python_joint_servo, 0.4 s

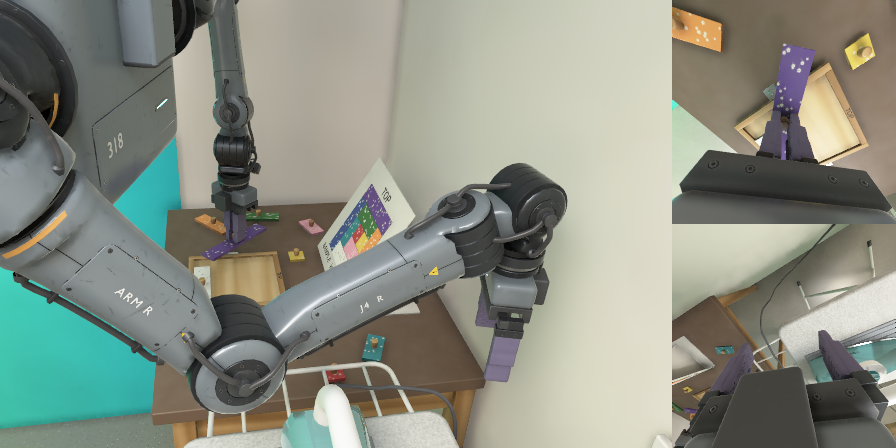R joints 29 -13 -26 83 5 -115 24, 526 4 275, 0 0 -100, 0 -100 0, 94. L joints 31 99 -115 110 -7 -12 -31, 51 537 77, 0 -1 -100, 88 -48 1, 12. Torso joints 786. Base. Camera 355 -618 782, -6 87 -49, 99 10 6
right.servo_j([0.514, -0.229, -0.446, 1.455, 0.080, -2.011, 0.425])
right.gripper.move(0.094)
left.servo_j([0.535, 1.728, -1.999, 1.925, -0.114, -0.202, -0.540])
left.gripper.move(0.012)
torso.move(0.786)
base.move(0.000, 0.000, 0.000)

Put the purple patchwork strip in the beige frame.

left.servo_j([0.634, 1.655, -1.911, 1.985, -0.300, -0.298, 0.117])
left.gripper.move(0.000)
